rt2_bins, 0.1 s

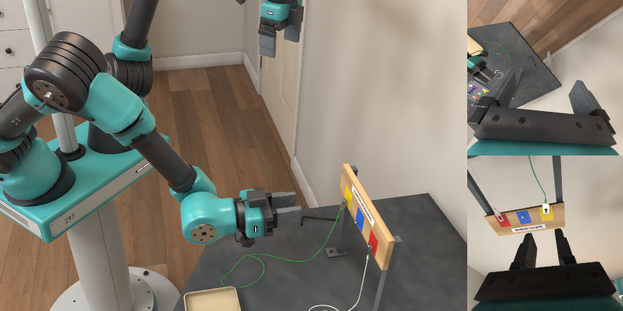R 721 3 202, 71 71 3, -71 71 0, 34. L 521 253 424, 0 0 -100, 0 100 0, 94. Camera 1095 -705 914, -48 65 -59, 81 59 -1

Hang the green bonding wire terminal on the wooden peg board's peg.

0 128 128 128 128 128 128 162 128 128 128 128 128 128 0
